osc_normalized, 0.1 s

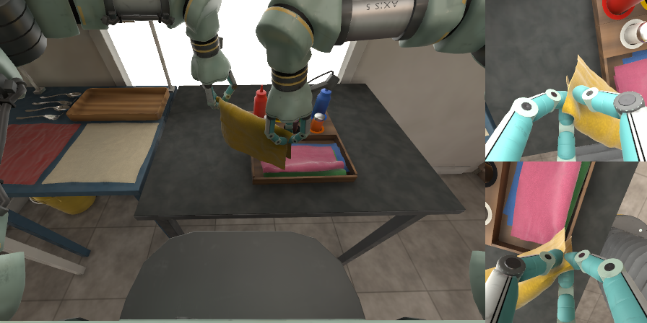R 446 -109 185, 8 -18 -98, -98 18 -11, 2, tips 0 -11 145, 3 2 144, -10 6 144. L 594 68 185, 17 -6 -98, 33 -94 11, 3, tips 0 17 145, 1 1 143, -9 -5 144. Base. Head 0 50. Camera 103 0 511, 64 0 -77, 0 -100 0

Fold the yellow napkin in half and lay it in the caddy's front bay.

[0.032, -0.076, 0.000, -0.015, -0.014, 0.061, 1.00, 0.000, 0.000, 0.000, 0.000, 0.000, 0.000, 0.000, 0.000, 0.000, -0.012, -0.042, 0.002, -0.011, -0.012, 0.062, 1.00, 0.000, 0.000, 0.000, 0.000, 0.000, 0.000, 0.000, 0.000, 0.000, 0.000, 0.000, 0.000, 0.000, 0.000]
